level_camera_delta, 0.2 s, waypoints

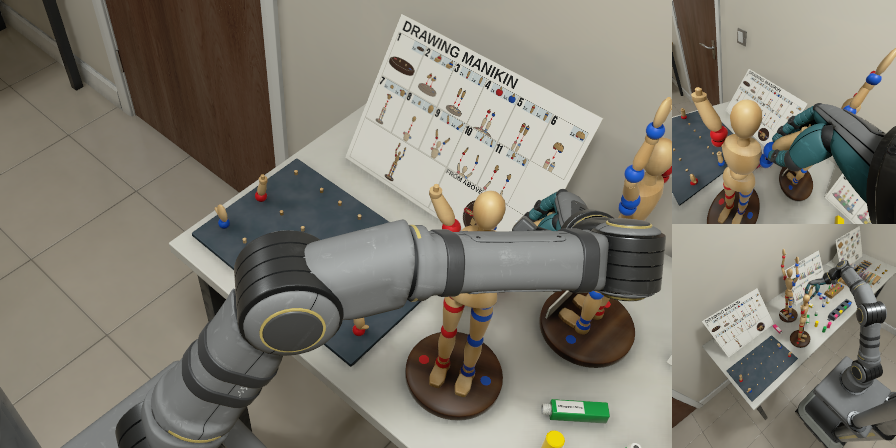R 224 707 595, -40 87 29, 44 -10 89, 10, tips 13 27 104, 20 49 105, 5 49 105. Base. Camera 1885, -1 76 65, 100 1 0

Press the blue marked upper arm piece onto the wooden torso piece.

R499502503499498496490t500506498i500498499m500495497 B500500500
